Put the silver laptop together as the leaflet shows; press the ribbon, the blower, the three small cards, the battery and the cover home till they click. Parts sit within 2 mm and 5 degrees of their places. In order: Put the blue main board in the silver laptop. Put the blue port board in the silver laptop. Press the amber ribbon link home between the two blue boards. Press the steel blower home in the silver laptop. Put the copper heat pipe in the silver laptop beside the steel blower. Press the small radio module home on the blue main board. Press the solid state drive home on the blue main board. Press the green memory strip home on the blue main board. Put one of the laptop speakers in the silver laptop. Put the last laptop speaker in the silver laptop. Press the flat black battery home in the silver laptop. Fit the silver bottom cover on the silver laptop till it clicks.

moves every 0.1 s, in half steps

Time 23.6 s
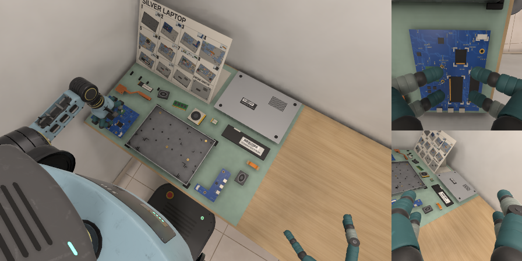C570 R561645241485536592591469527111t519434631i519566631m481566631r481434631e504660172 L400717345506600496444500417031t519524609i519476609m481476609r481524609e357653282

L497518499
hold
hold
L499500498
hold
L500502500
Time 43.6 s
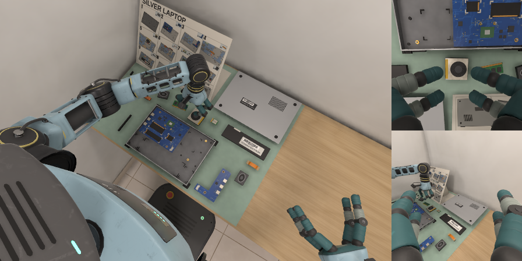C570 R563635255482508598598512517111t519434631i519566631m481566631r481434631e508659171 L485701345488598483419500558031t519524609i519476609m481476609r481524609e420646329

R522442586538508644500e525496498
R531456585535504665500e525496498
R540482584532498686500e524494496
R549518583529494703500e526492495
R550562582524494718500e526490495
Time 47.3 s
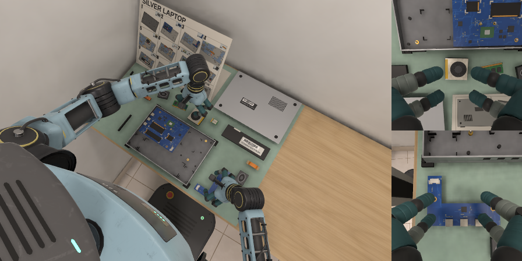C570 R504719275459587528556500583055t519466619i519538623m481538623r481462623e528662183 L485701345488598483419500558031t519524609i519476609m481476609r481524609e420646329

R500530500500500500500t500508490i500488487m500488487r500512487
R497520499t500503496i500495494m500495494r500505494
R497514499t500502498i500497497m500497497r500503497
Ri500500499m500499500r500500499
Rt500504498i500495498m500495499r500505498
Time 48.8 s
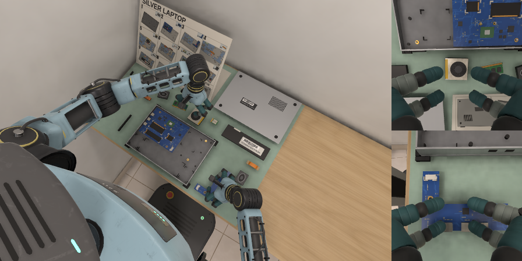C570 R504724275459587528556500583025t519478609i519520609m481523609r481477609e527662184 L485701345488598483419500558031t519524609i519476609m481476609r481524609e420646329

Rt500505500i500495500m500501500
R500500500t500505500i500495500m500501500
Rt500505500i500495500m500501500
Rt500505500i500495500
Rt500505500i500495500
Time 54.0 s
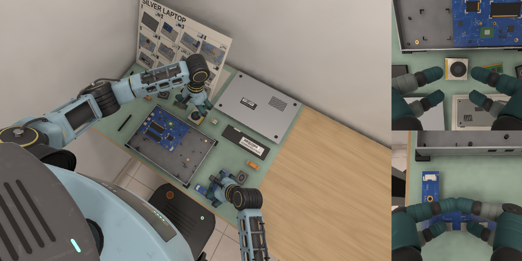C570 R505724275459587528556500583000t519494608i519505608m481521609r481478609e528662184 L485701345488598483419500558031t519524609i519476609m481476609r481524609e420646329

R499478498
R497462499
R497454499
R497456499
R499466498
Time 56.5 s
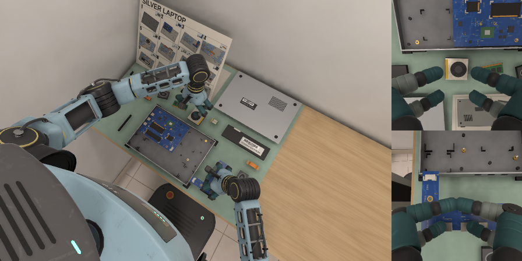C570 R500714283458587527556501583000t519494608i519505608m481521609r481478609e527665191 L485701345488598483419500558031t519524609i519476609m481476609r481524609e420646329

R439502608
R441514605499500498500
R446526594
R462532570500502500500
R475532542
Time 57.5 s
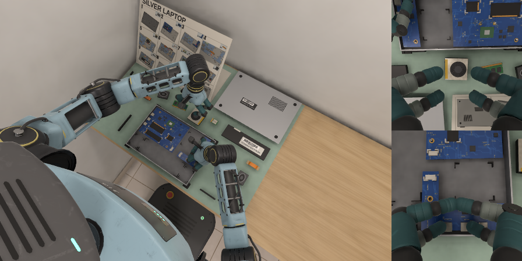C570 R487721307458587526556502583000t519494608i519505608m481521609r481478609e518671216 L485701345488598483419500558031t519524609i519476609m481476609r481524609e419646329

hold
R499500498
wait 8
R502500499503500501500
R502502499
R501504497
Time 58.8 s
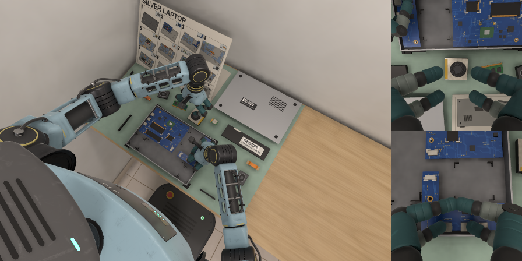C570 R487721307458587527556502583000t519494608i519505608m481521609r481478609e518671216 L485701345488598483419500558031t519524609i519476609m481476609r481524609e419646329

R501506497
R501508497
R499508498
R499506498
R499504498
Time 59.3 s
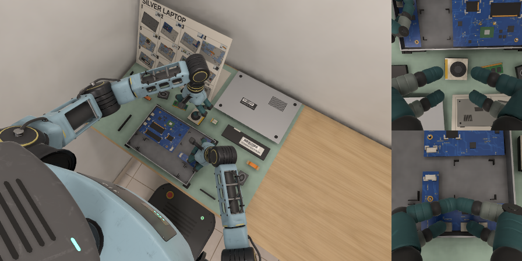C570 R488723307458586527556502583000t519494608i519505608m481520609r481478609e518671216 L485701345488598483419500558031t519524609i519476609m481476609r481524609e419646329

hold
Rr500513492
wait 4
Rt500504497i500493494m500489494r500512494
Rt500495499i500503498m500495497r500506496
Rt500488501i500515501m500502500r500500499
Rt500484502i500519502m500504501r500497501
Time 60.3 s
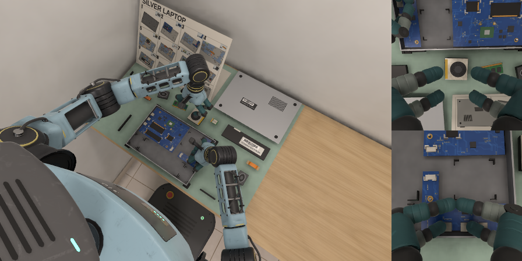C570 R488723307458587527556501583002t519490607i519508607m481521608r481478609e518671216 L485701345488598483419500558031t519524609i519476609m481476609r481524609e419646329

Rt500485502m500505501r500497501
Rt500491501m500505502
Ri500504500m500502501r500497501
hold
R499496498r500499500
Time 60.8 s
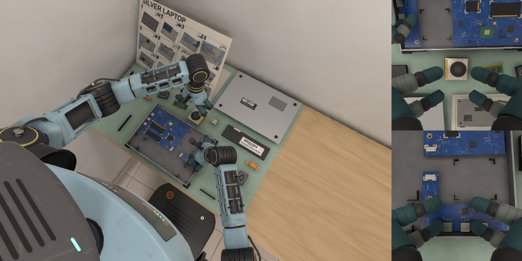C570 R488723307458586527556502583032t519475610i519524609m481525610r481475610e518671216 L485701345488598483419500558031t519524609i519476609m481476609r481524609e419646329

R499494498r500501500
R499482498
R499468498
R499458498
R499456498
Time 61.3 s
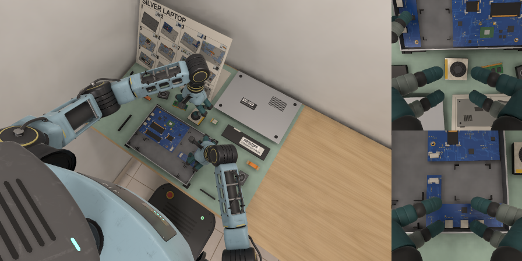C570 R487718307458587527556501583033t519475610i519524609m481525610r481475610e519671216 L485701345488598483419500558031t519524609i519476609m481476609r481524609e419646329

R499466498
R499480498
hold
hold
hold
R508484497t500504500i500495500m500496500r500504500
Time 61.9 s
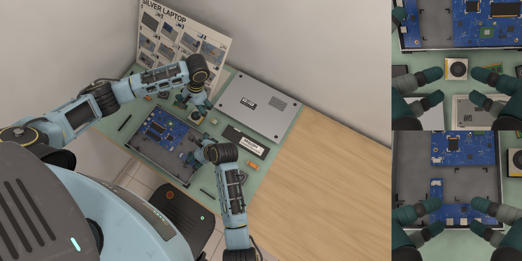C570 R487714307458586527556502583033t519475610i519524609m481525610r481475610e519671216 L485701345488598483419500558031t519524609i519476609m481476609r481524609e419646329

R520472494
R552474488501500502500t500505500i500495500m500496500r500506500
R582486483502500503500t500506500i500495500m500494500r500506500
R612496478503500505500
R629498474505500504500t500503498i500495498m500495498r500504498
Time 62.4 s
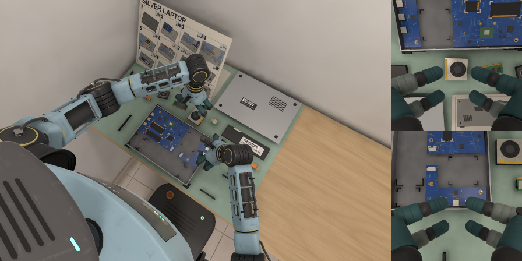C570 R500711305456585528556502583018t519483610i519518609m481518610r481483610e525669213 L485701345488598483419500558031t519524609i519476609m481476609r481524609e419646329

R638498470505500504500t500501499i500499499m500499499r500501499
R639502472505500504500i500499500m500499500
R635512473505500504500t500500501
R627520475505502504500i500500501
R601518480504502502500
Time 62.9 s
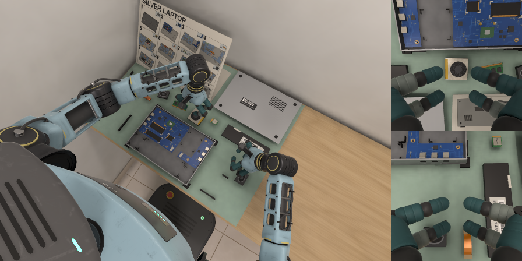C570 R529712299453583531556500583016t519484609i519516609m481517609r481484609e536664207 L485701345488598483419500558031t519524609i519476609m481476609r481524609e419646329

R571510485
R537502491
R514500496500500500500
hold
hold
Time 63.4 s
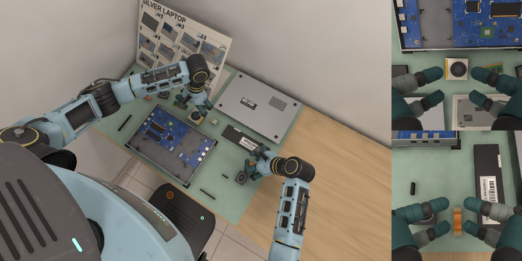C570 R539714297452582532557500582016t519484609i519516609m481516609r481484609e539663207 L485701345488598483419500558031t519524609i519476609m481476609r481524609e419646329

hold
R499506498 L499500498
R499516498
R499532498
R498542501502498499500
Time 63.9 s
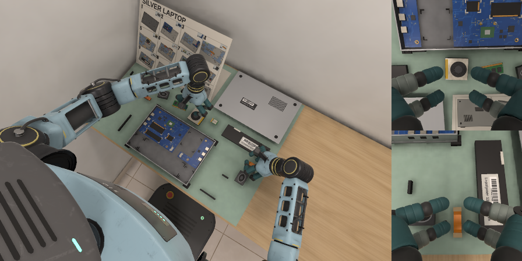C570 R539717297452582532556500583016t519484609i519516609m481516609r481484609e538663208 L485701345488598483419500558031t519524609i519476609m481476609r481524609e419646329

R498540501
R497530499
R499520498
R499514498
R499508498
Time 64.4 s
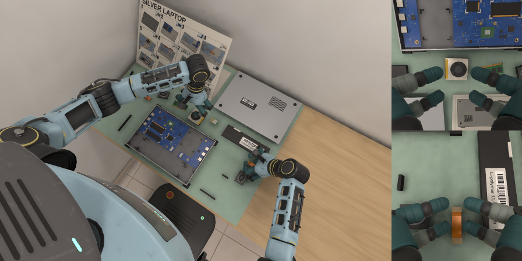C570 R539723297452582532556500583016t519484609i519516609m481516609r481484609e537664209 L485701345488598483419500558031t519524609i519476609m481476609r481524609e419646329

hold
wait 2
Rt500505500i500495500m500495500r500505501
hold
Rt500505500i500495500m500495500
Rt500505500i500495500m500495500r500505500
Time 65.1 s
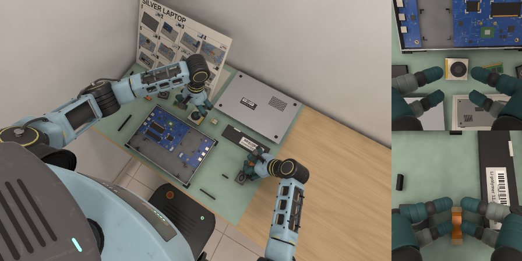C570 R539724297453582532556500583007t519488609i519512609m481512609r481488609e537664209 L485701345488598483419500558031t519524609i519476609m481476609r481524609e419646329

Rt500505500i500495500m500495500r500505500
Rt500505500i500495500m500495500r500505500
Rt500501499i500499499m500499499r500501499
Rt500501498i500498498m500497497r500504497
Rt500501497i500497496m500495495r500506495
Rt500502498
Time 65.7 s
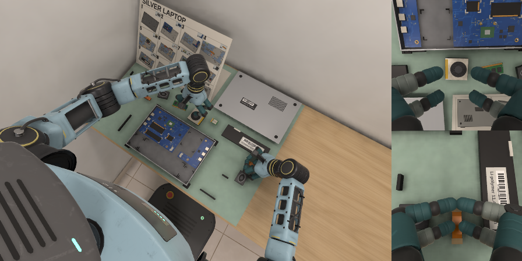C570 R539724297453582532556500583000t519493608i519507608m481510610r481490610e537664209 L485701345488598483419500558031t519524609i519476609m481476609r481524609e419646329

R497494499i500497498m500494496
R497486499
R499470498
R499456498
R499450498
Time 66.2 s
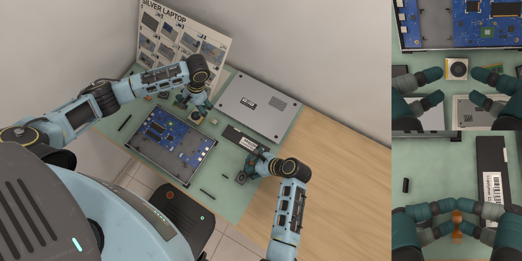C570 R539718297453582532556499583000t519494607i519506607m481510610r481490610e538664208 L485701345488598483419500558031t519524609i519476609m481476609r481524609e419646329

R499458498
R499470498
hold
hold
hold
hold
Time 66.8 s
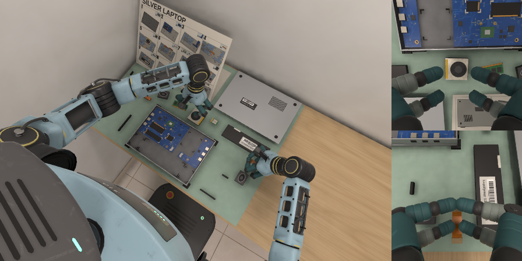C570 R539714297453582532556500583000t519494608i519506607m481510610r481490610e539663207 L485701345488598483419500558031t519524609i519476609m481476609r481524609e419646329

R485500503
R467498504
R439498508
R413498513499500498500
R393498519
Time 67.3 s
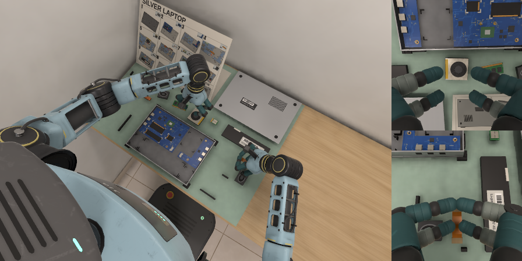C570 R528714299453582532556500583000t519494608i519506607m481510610r481490610e536664207 L485701345488598483419500558031t519524609i519476609m481476609r481524609e419646329

R383498521
R378498521
R375498521500500500500e447522517
R375498521
R378498521
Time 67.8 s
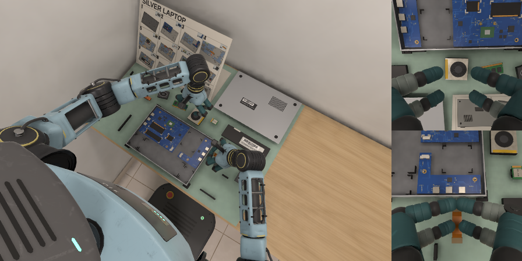C570 R502714304454583532556500583000t519494608i519506607m481510610r481490610e526669210 L485701345488598483419500558031t519524609i519476609m481476609r481524609e419646329

R378498521500500500500
R378498521
R377498520499500498500
R377502520
R383512518
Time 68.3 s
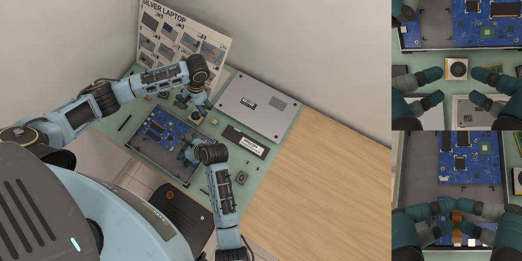C570 R476714309454583531556500583000t519494608i519506607m481510610r481490610e514672216 L485701345488598483419500558031t519524609i519476609m481476609r481524609e420646329

R394524516
R418530513
R445530507
R473520503
R490510499
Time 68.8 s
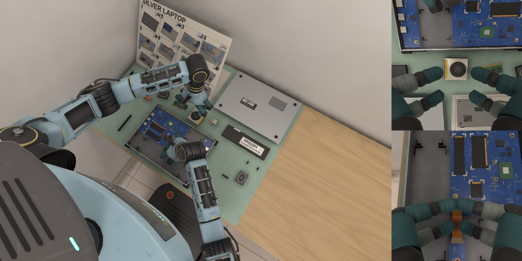C570 R461720312454583531556500583000t519494608i519506607m481510610r481490610e505672221 L485701345488598483419500558031t519524609i519476609m481476609r481524609e420646329

hold
hold
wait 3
R503500498
hold
hold
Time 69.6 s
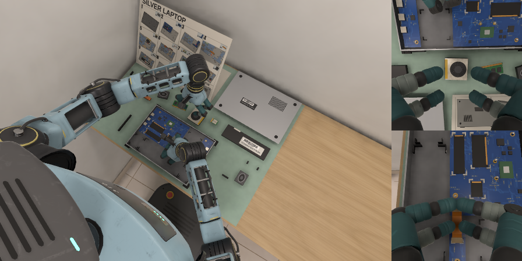C570 R462720312454583531556500583000t519494608i519506607m481510610r481490610e505672220 L485701345488598483419500558031t519524609i519476609m481476609r481524609e420646329

R501498497
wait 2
R501500497499500498500
hold
R502502499
R501504497
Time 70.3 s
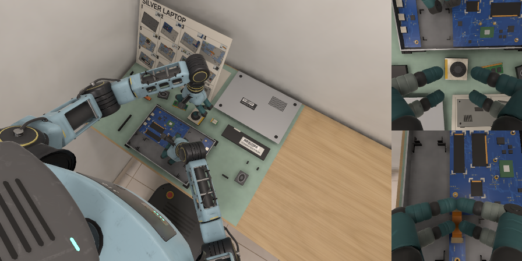C570 R462720312455584530556500583000t519494608i519506607m481510610r481490610e505672221 L485701345488598483419500558031t519524609i519476609m481476609r481524609e420646329

R501506497
R501508497
R499508498
R499508498
R499506498
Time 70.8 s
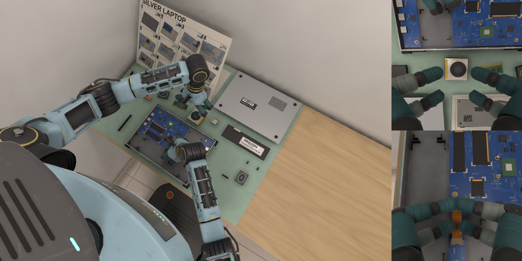C570 R462722312455584530556500583000t519494608i519506607m481510610r481490610e505672221 L485701345488598483419500558031t519524609i519476609m481476609r481524609e420646329

R501508497
hold
R501508497
hold
R501506497
R501502497
R501498497
R501496497
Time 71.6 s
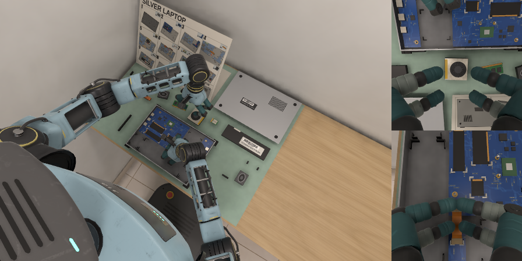C570 R462722312455584530556500583000t519494608i519506607m481510609r481490609e505672221 L485701345488598483419500558031t519524609i519476609m481476609r481524609e420646329

hold
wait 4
Rt500500499i500499499m500495497r500505497
Rt500496501i500503500m500500498r500500498
Rt500492501i500508501m500504499r500496499
Rt500492502i500509502m500506500r500494500
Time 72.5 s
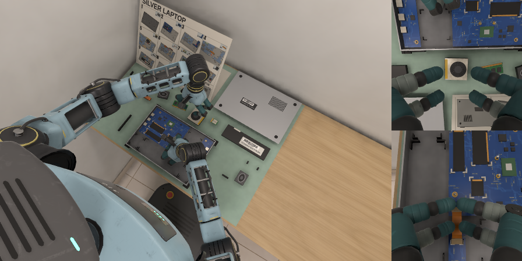C570 R462722312455584530556500583002t519490608i519509608m481511609r481489609e505672221 L485701345488598483419500558031t519524609i519476609m481476609r481524609e420646329

Rt500494501
hold
Ri500502500
hold
R499498498
R499494498
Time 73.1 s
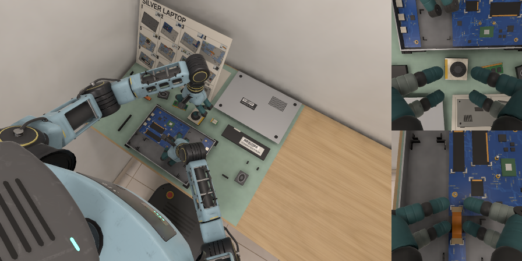C570 R462722312455584530556500583015t519484609i519516609m481516609r481484609e505672221 L485701345488598483419500558031t519524609i519476609m481476609r481524609e420646329

R499482498
R501468497
R501458497
R501456497
R499466498
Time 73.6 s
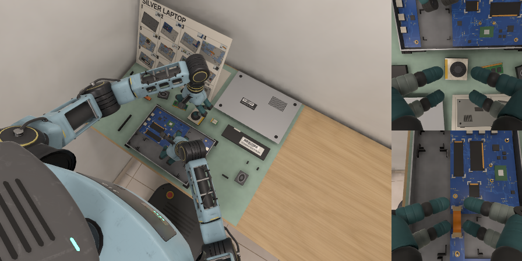C570 R462715312455584531556500583016t519484609i519516609m481516609r481484609e505672220 L485701345488598483419500558031t519524609i519476609m481476609r481524609e420646329

R499480498
hold
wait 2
Li500499501m500500501r500500501
Lt500505507i500495507m500495507r500505507
Lt500517517i500482518m500482518r500518518
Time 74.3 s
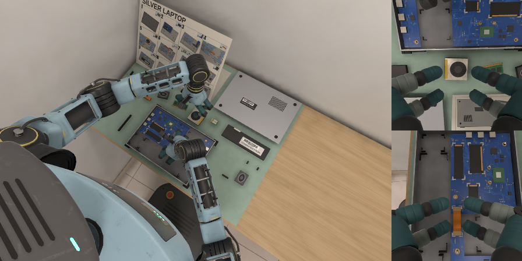C570 R462713312455584530556500583016t519484609i519516609m481516609r481484609e505672221 L485701345488598483419500558037t519527613i519474613m481473613r481527612e420646329

Lt500531521i500467521m500468521r500532521
Lt500534515i500467516m500468516r500532516
Lt500523506i500473506m500474506r500526506
Lt500513500r500515501
Lr500507500
